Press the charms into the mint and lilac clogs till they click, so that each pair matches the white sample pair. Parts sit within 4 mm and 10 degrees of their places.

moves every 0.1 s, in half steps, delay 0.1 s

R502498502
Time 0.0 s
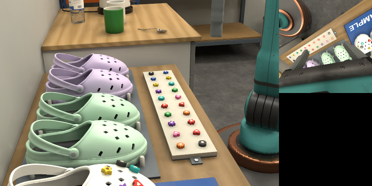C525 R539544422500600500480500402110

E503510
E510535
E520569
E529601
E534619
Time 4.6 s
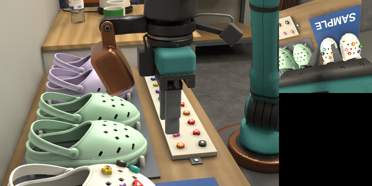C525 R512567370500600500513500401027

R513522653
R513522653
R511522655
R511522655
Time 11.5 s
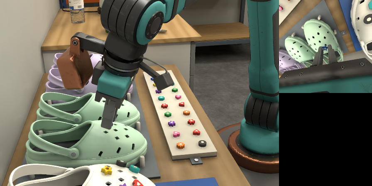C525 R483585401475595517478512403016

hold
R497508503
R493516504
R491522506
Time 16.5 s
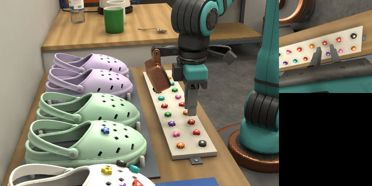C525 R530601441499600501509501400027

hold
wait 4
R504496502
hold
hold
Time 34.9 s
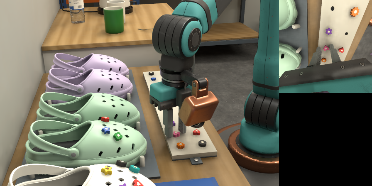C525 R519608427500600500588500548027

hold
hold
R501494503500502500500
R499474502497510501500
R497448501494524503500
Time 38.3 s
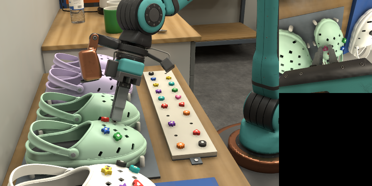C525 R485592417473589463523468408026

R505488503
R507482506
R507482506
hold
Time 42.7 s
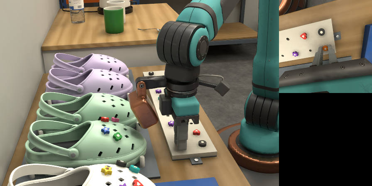C525 R521608415500600500514500401017

R498448500499500506500
R480414497499502518500
R459390492500502530500
R423392485498502540500
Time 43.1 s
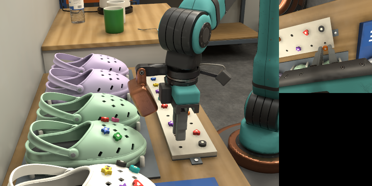C525 R519599415494600500513501401017

R398412478498502544500
R388448477499502542500
R394476480499502536500
R421502486499500526500
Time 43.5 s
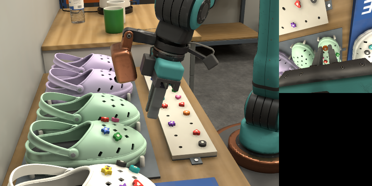C525 R503585411471596500512503401017

R448516494500500518500
R476518497
hold
hold
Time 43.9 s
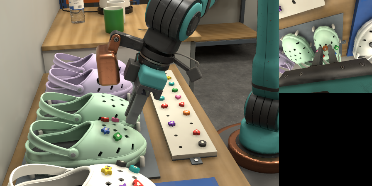C525 R493588410462592500511504401017

hold
R496508502
R492518501
R488522501
R492518501
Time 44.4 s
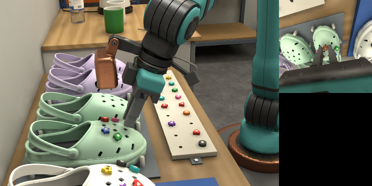C525 R492590409462592500511504401017

R500508502
hold
R506498503
R504498502
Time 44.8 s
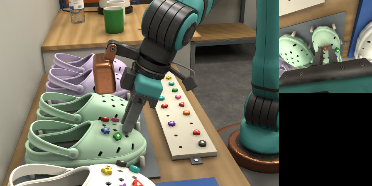C525 R492592410462592500511504401017

hold
hold
R502498500498500500510
R502498500498500500507
hold
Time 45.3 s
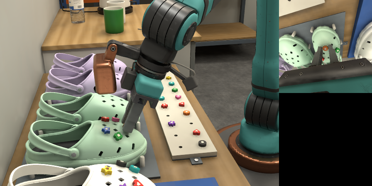C525 R492592409462592499511504401027

hold
R504492502
R508484503
R510480503
hold
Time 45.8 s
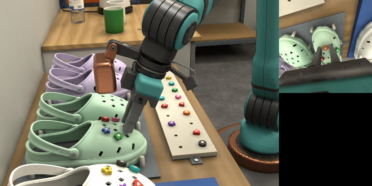C525 R492591410462592499511503401024

hold
R502496500
hold
hold
R502496502500500500484
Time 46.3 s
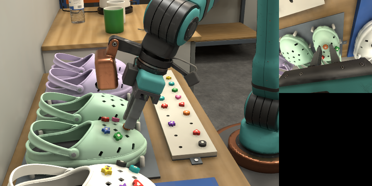C525 R493590410462592499511503401024

hold
hold
R502498500
R502502500
R500508500
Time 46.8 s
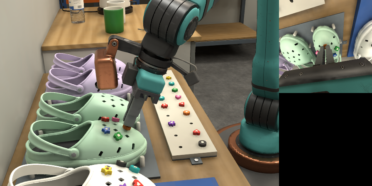C525 R493590410462592499511504401006

R496518502
R494528501
R494534501
hold
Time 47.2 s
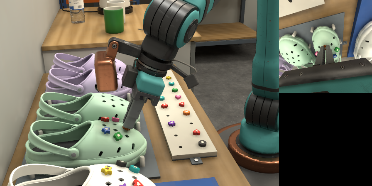C525 R492591410461592499511503401006

hold
hold
R502492502
R509458509502500498521
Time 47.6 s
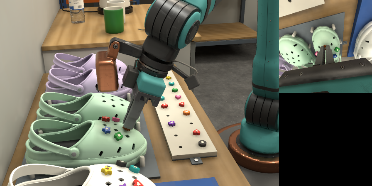C525 R492591410461592499511503401006

R519448544501500494500
R530452590499500492500
R533478633499500488500
R531500652500502486500
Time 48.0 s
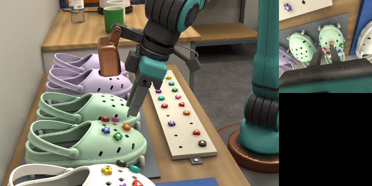C525 R495585418464593499511503401027

R532510661500502482500
R532514663501502478500
R532516663501502476500
R530518662501502476500
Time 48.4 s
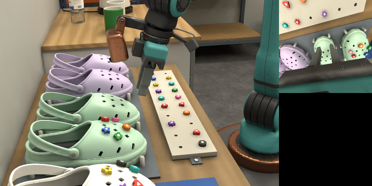C525 R500587445474597499511502401027

R531520662500504478500
R531522664502504478500
R530526662502502478500
R529532659502502478500
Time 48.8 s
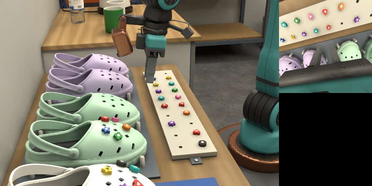C525 R505591473488599499509500400027

R527540647502502482500
R524548629501502486500
R518548592503502490500
R511544555
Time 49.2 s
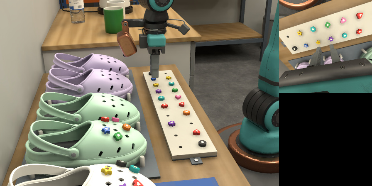C525 R509598497498600499508499400027

R504528524
hold
hold
hold
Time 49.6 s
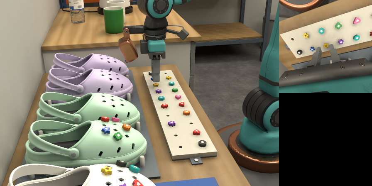C525 R510603502500600500508500400027

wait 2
R502518500
R500532500
R500534500
R500520500500500500473
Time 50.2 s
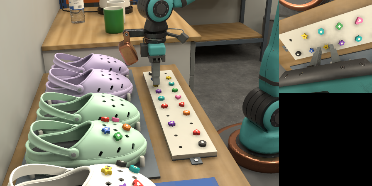C525 R510606502500600500508500400027

hold
hold
hold
R502494500
R500470498
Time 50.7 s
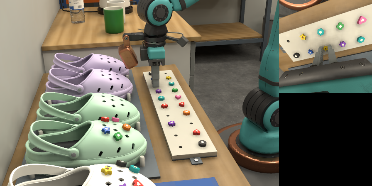C525 R510608502500600500508500400016

R497442490500496502500
R481412462498492506500
R464400429497484510500
R444408394497480514500
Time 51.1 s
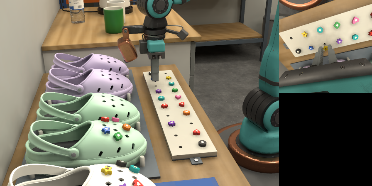C525 R509601500499600500510500400016

R434424375498476516500
R428442363499474518500
R427452360498472520500
R424462357497472520500
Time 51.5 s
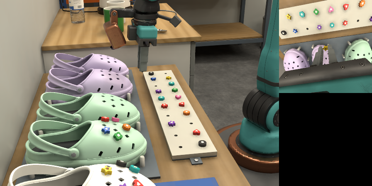C525 R498587481490600499522501403016

R423470358499474520500
R425482367499478516500
R433494380499482515500
R449508413498488510500
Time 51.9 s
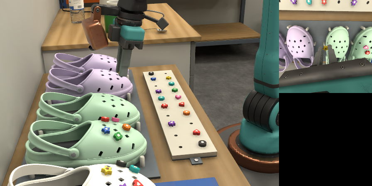C525 R485581457480598496537504407016

R465518446499492506500
R482518477
hold
hold
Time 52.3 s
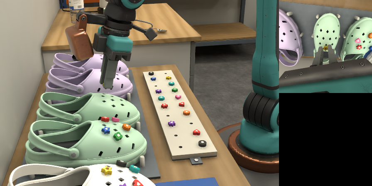C525 R478584445476597495542506410016

hold
R497508501
R492520498
R492524498
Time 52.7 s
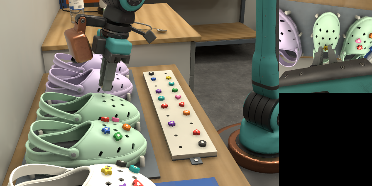C525 R477585444476597495542506410016

R494520499
R500508500499500502500
R502502501
R502498501
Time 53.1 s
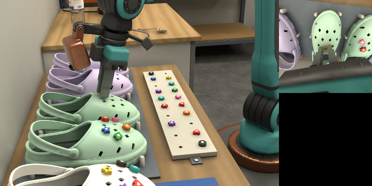C525 R476588444476597495542506410016

hold
hold
R502498501500500500510
R502498501500500500507
hold
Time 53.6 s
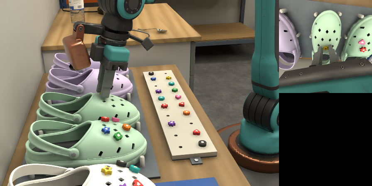C525 R476588444476597495542506410026

hold
R504492502
R507484503
R507480503
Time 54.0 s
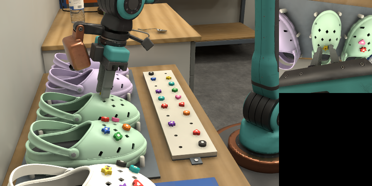C525 R476588444476597495542506410023

R507482503
hold
hold
hold
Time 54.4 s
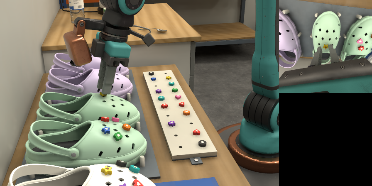C525 R477586444476597495542506410023

R502498501500500500485
hold
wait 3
R502504501
R502514501
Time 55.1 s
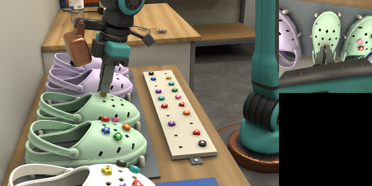C525 R477586444476597495542506410006

R500526500
R497534501
R496536500
hold
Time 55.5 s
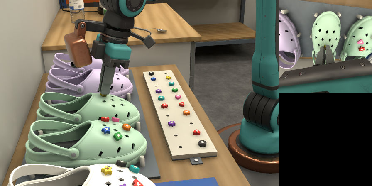C525 R476587444475597494542506410006

hold
R504494502
R514460502502500496521
R547456498503496495500
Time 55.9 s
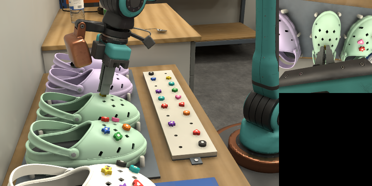C525 R476587444475597495542506410006

R586468496503490493500
R620506490507482486500
R633532488510476480500
R639550486510472476500
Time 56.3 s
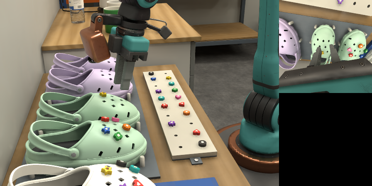C525 R490584443481598496548506413027

R635560486508470475500
R619568489505474477500
R595572491504478481500
R562566495503486487500
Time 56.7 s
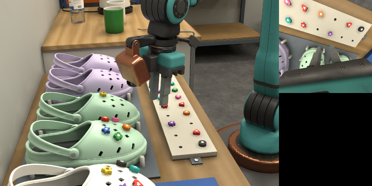C525 R512594441494600499563503422027

R535552498502490491500
R514528499
R506512502500498497500
hold
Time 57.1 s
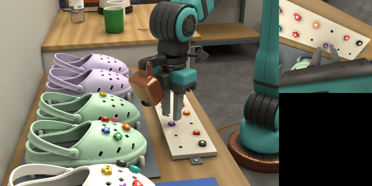C525 R518603440499600500567501426027

hold
hold
R501514499
R501530499
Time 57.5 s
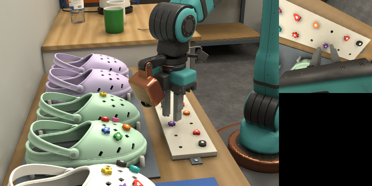C525 R518603440500600500567500426027

R500532500
R500520500500500500473
hold
hold
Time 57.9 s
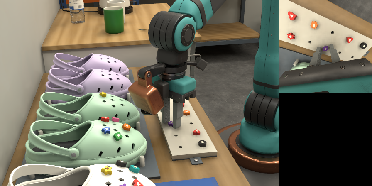C525 R518608440500600500567500426018

hold
R501492501
R501470501501502501500
R496442502505502507500
R473408494514506518500
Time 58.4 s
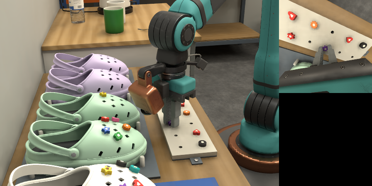C525 R518607440500600500567500426016

R443390489523510528500
R407396479529516539500
R380418474532516543500
R370448477530516542500
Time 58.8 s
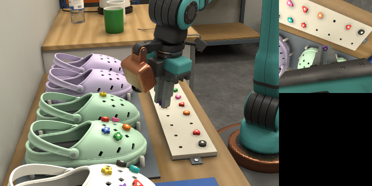C525 R510591438487599511562517423016

R375476483525512536500
R406502494517508527500
R438516502509504518500
R472518506
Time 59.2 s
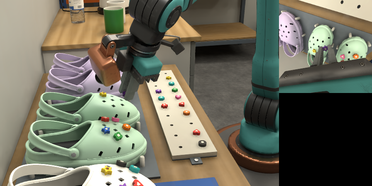C525 R489585435468591527549540423016

hold
hold
R502498501
hold
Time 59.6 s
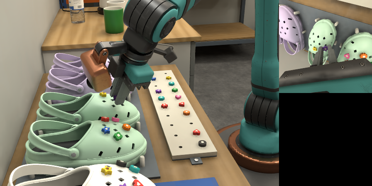C525 R485588435465589529547544423016

hold
R496508502
R491518506
R489522507
R492518509
R497508505
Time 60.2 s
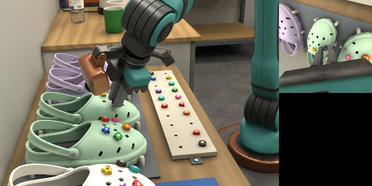C525 R483590436465589529547544423016

hold
hold
R502498501502500501510
R502498501502500501507
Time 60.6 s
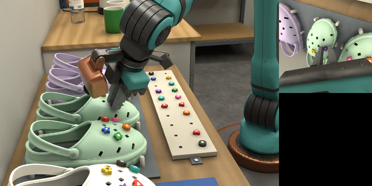C525 R483592436465589529547544423016

hold
hold
R503496502
R507488500
R508480498
